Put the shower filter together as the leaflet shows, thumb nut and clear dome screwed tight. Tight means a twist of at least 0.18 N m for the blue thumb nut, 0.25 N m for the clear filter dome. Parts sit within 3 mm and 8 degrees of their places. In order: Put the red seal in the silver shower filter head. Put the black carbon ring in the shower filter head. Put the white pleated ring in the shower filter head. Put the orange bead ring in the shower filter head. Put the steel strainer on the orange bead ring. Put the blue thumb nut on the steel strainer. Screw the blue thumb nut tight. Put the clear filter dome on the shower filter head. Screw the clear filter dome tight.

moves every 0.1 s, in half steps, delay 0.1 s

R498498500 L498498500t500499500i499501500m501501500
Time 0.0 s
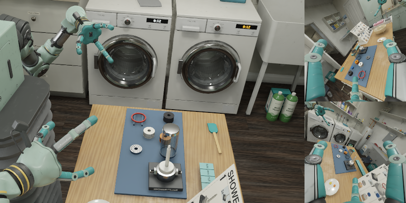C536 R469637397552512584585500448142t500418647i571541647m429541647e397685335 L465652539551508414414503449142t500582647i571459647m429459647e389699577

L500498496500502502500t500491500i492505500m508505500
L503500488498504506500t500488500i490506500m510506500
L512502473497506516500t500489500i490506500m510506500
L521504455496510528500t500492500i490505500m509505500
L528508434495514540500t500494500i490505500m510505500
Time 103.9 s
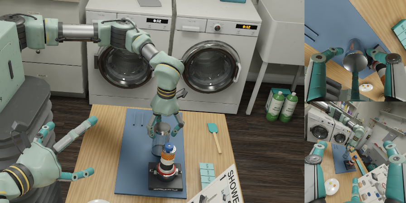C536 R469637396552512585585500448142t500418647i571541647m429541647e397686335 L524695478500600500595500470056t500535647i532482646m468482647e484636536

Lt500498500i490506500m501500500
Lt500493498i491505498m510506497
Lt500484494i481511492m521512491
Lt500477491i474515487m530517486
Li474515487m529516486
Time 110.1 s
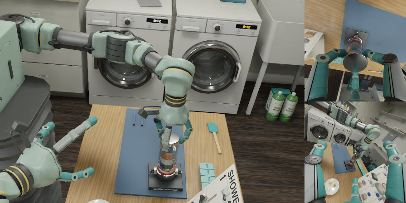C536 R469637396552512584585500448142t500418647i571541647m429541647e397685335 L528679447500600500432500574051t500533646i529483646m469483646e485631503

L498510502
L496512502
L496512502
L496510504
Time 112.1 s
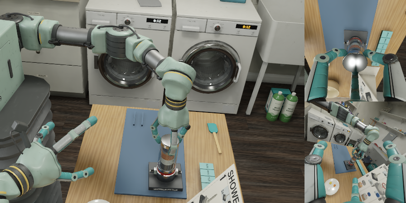C536 R469637396552512584585500448142t500418647i571541647m429541647e397685335 L529682447500600500592500540051t500533646i529484646m470483646e485626503

L498502502498638500500
L498502502498636500500
L498502502500636500500
L498502502500636500500
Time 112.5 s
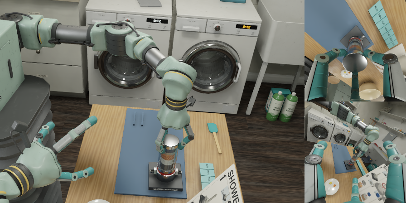C536 R469637397552512585585500448142t500418647i571541647m429541647e397685335 L529682447499600500594500465051t500533646i529484646m470482646e485623503

L498502502498636500500e497498492
L496502502498636500500
L496502502498638500500
L496502502500638498500
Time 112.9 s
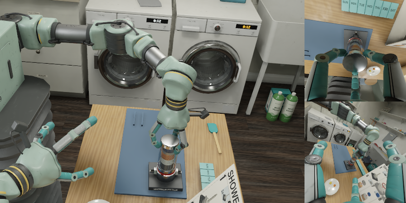C536 R469637397552512585585500448142t500418647i571541647m429541647e397685335 L529682447499600500542500409051t500533646i529484646m470483646e485622502

L496502502500638498500t499479492i475514488m527517487
L496502502500636500500
L496502504498636500500
L496500504498636500500
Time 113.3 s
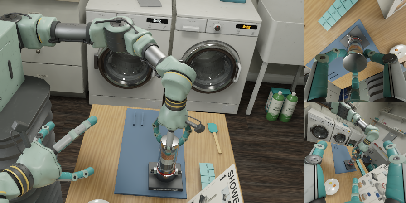C536 R469637396552512585585500448142t500418647i571541647m429541647e397685335 L528682447500600500467500406051t500533646i529483646m470483646e484619502

L496500504498638500500
L496500504500630500500
L496500504500594500500
L496500502500552500500
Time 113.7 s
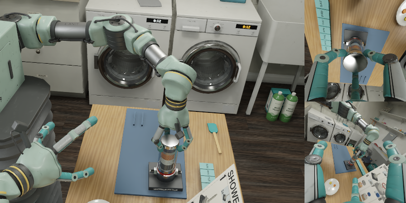C536 R469637396552512584585500448142t500418647i571541647m429541647e397685335 L528682447499600500413499451051t500533646i529483646m470483646e484618502

hold
hold
hold
hold
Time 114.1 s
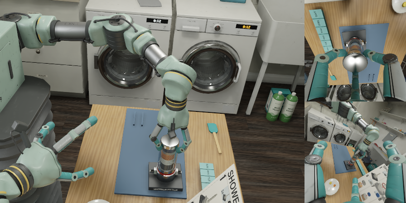C536 R469637396552512585585500448142t500418647i571541647m429541647e397685335 L528682447499600500409499458054t500535646i530483646m469482647e484618502

Lt499489497i487508496m514509496
L498502504t500501500i499500500m501500500
Lt500502500i501499500m499499500
Lt500502500i502499500m498499500
Lt500503500i503498500m497498500
Lt500504500i504498500m497498500
Lt500505500m497498500
L496496502t500503500m499499500
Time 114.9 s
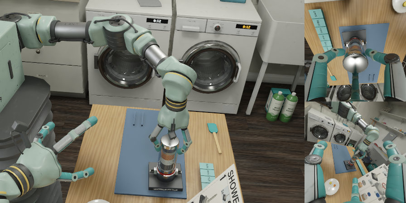C536 R469637396552512585585500448142t500418647i571541647m429541647e397685335 L529683447499600500409499458062t500538646i533481646m466481646e484618502

L496496502500476500500
L496496502500434500500e500512496
L496496502500394500500
L496498504500370500500
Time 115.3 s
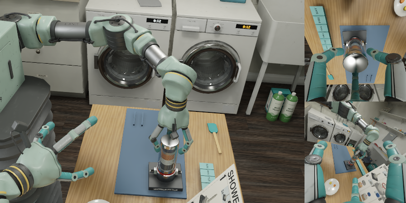C536 R469637396552512585585500448142t500418647i571541647m429541647e397685335 L528683447499600500419499441065t500540646i535480646m465480646e484619502

L496498504500362500500
L496498504500360500500
L496496502500360500500
L496496502502360500500
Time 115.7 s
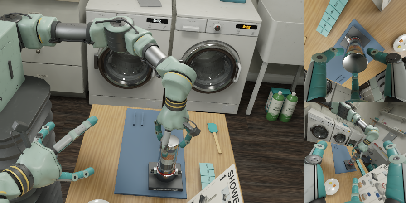C536 R469637396552512585585500448142t500418647i571541647m429541647e397685335 L528683447499600499484499401065t500540646i535480646m465480646e485620503

L496496502502360500500e501520490
L498498502502360500500
L498500504500362500500
L498498504500362500500
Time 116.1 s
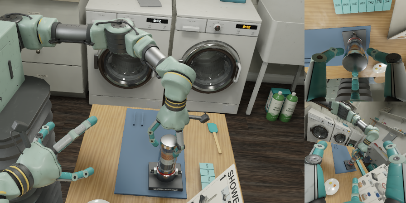C536 R469637396552512585585500448142t500418647i571541647m429541647e397685335 L528683447499600500560500420065t500540646i535480646m465480646e485623503

L496498504500360500500
L496496502500360500500
L496496502500360500500
L496496502500360500500
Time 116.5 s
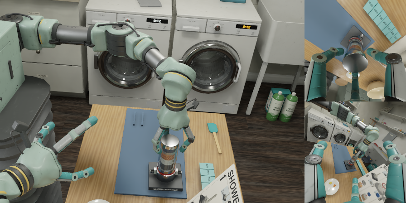C536 R469637397552512585585500448142t500418647i571541647m429541647e397685335 L528683447500600500599500486065t500540646i535480646m465480646e485625503

L496498502500360502500
L496498504500360502500
L498498504500360502500
L498498502500360500500e501524488
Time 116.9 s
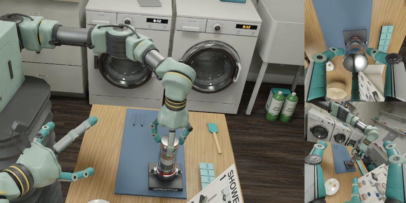C536 R469637396552512585585500448142t500418647i571541647m429541647e397685335 L528683447499600499579501562065t500540646i535480646m465480646e485627503

L496498502502360500500
L496498502502360500500
L496496504500362500500
L498498504500362500500
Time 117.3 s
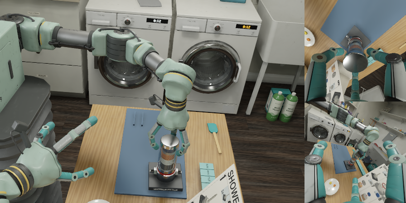C536 R469637396552512584585500448142t500418647i571541647m429541647e397685335 L528683447500600500510500599065t500540646i535480646m465480646e485630503

L496498504500384500500
L498498502500426500500
hold
hold
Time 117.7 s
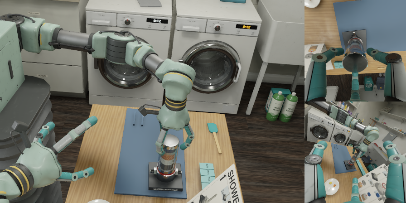C536 R469637396552512584585500448142t500418647i571541647m429541647e397685335 L528683447500600500452500588065t500540646i535480646m465480646e485632503

Lt500492500i493504500m507504500
Lt500489500i490506500m510506500
Lt500488500i490506500m510506500
Lt500499500i499500500m501500500
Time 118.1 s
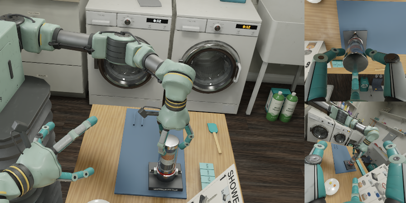C536 R469637396552512585585500448142t500418647i571541647m429541647e397685335 L528683447500600500451500587054t500535647i530483647m470482647e485632503

Lt500492497i489506496m511506496
Lt500483493i479512490m521513490
Lt500477491i472516486m528516486
hold
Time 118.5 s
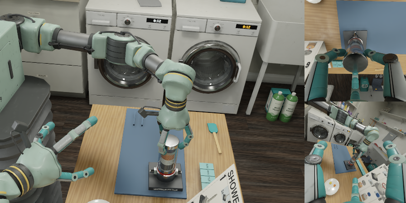C536 R469637396552512585585500448142t500418647i571541647m429541647e397685335 L528683447500600500451500587052t500534646i529483646m471483646e485632503

L496496504500524500500i474515488
L496496502500566500500t500479492
L496496502500606500500
L496496502498630500500
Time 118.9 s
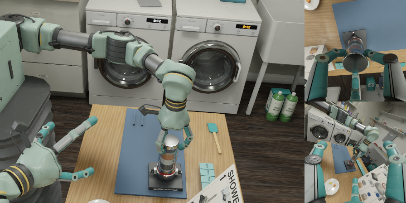C536 R469637396552512585585500448142t500418647i571541647m429541647e397685335 L528683447499600500478500597052t500534646i529483646m471483646e485631503

L496496502498636500500
L496496502498638500500e499490492
L496496502498640498500
L496496502498640498500
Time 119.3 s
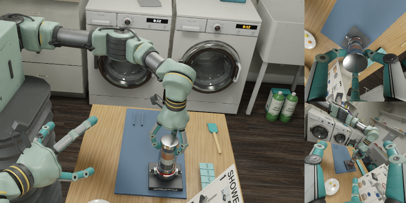C536 R469637396552512585585500448142t500418647i571541647m429541647e397685335 L528683447499600500553501585052t500534646i529483646m471483646e485629503

L496496502498640498500
L496496502500640500500
L496496502500640500500
L496496502498640500500
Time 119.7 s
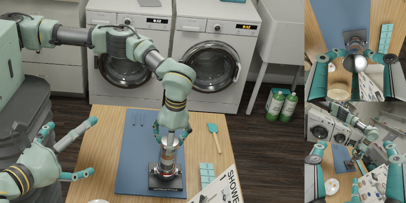C536 R469637396552512584585500448142t500418647i571541647m429541647e396685336 L528683447499600500598501521052t500534646i529483646m471483646e485625503

L496496502498640498500
L496496502498640498500
L496496502498640498500
L496496502498640500500
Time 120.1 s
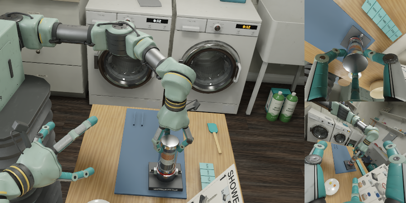C536 R469637397552512585585500448142t500418647i571541647m429541647e396685336 L528683447500600500583500445052t500533646i529483646m471483646e485623503

L496496502498640500500e497498492
L496496502500640500500
L496496502500640500500
L496496502500640500500
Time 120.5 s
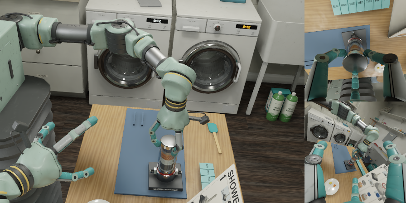C536 R469637397552512585585500448142t500418647i571541647m429541647e397686335 L528683447499600500518500402052t500533646i529483646m471483646e485621503

L496496502498640500500
L496496502498640500500
L496496504498640500500
L496496502498640500500
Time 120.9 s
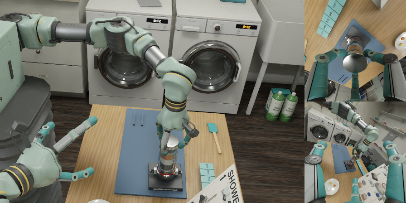C536 R469637397552512584585500448142t500418647i571541647m429541647e397685335 L528683447499600500442500418052t500533646i529483646m471483646e484619502

L496496502498616500500
L496496502498574500500
hold
L496496502500510500500
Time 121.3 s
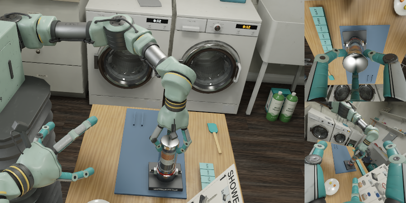C536 R469637397552512585585500448142t500418647i571541647m429541647e397685335 L528683447499600499410499457052t500533646i529483646m471483646e484618503

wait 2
Lt500484495i480513492m521511492
Lt500495499i493504498m508504498
Lt500501500i501500500m499500500
Lt500502500i502499500m498499500
Lt500503500i503499500m498499500
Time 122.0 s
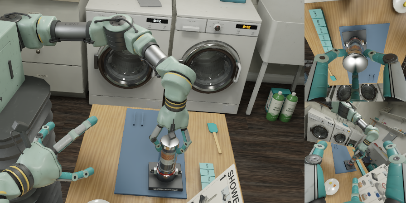C536 R469637396552512584585500448142t500418647i571541647m429541647e397685335 L528683447500600500409499458056t500535646i531482646m468482647e484618502

Lt500504500i503498500m497498500
hold
hold
Li502499500
Lt500501500
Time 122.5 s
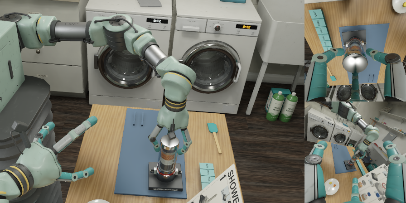C536 R469637396552512584585500448142t500418647i571541647m429541647e397685335 L528683447499600500409499458063t500539646i534480646m466480647e484618502

L498498504500492500500
L498498504500456500500t500501500
L496498504500412500500
L496496502500380500500
L496496502500366500500e502518496
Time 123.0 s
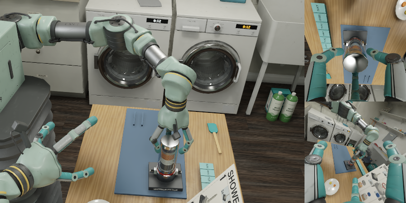C536 R469637396552512585585500448142t500418647i571541647m429541647e397685335 L528683447499600500425499434064t500540646i535480646m466480647e484619502

L496496502500362500500
L496498504500360500500
L498496504500360500500
L498498504500360500500
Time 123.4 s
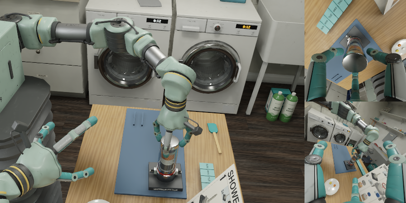C536 R469637396552512585585500448142t500418647i571541647m429541647e397685335 L528683447500600500494500400064t500540646i535480646m466480647e485621503

L496498504500360502500
L496498502500360502500
L496496502500360502500
L498496502502360500500
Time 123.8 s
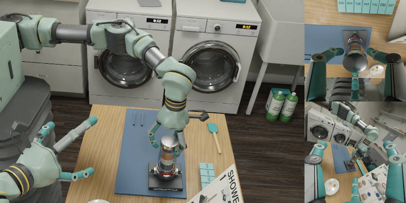C536 R469637396552512585585500448142t500418647i571541647m429541647e397685335 L528683447499600499567500426064t500540646i535480646m466480647e485623503

L498496502502360500500
L496498504502360500500e501522492
L496498504500360500500
L496498504500362500500
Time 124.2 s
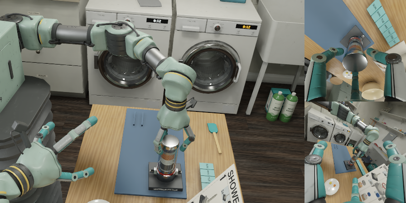C536 R469637396552512585585500448142t500418647i571541647m429541647e397685335 L528683447499600500600501497064t500540646i535480646m466480647e485625503

L498498504500362500500
L496498502500360502500
L496496502500360502500
L496496502500360502500
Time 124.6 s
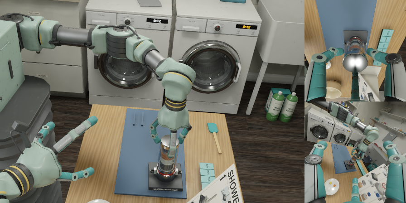C536 R469637397552512584585500448142t500418647i571541647m429541647e397685335 L528683447499600499572501569064t500540646i535480646m466480647e485628503

L496496502502360500500
L498498502502360500500
L498498502502360500500
L498498502500368500500e499524490
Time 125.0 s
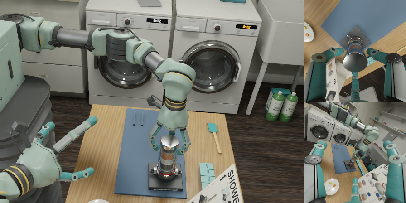C536 R469637396552512585585500448142t500418647i571541647m429541647e397685335 L528683447499600500500500600064t500540646i535480646m466480647e485630503

L496498504500406500500
L496498504500448500500
hold
Lt500496500i497502500m504502500
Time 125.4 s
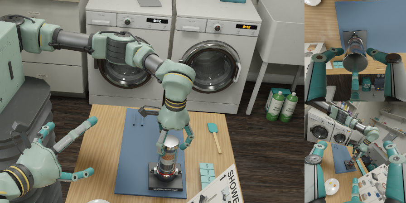C536 R469637396552512585585500448142t500418647i571541647m429541647e397686335 L528683447499600500451500587064t500540646i535480646m466480647e485632503

L496496502t500488500i490506500m510506500
Lm510506500
Lt500488500i490506500
Lt500493497i491506497m510506496
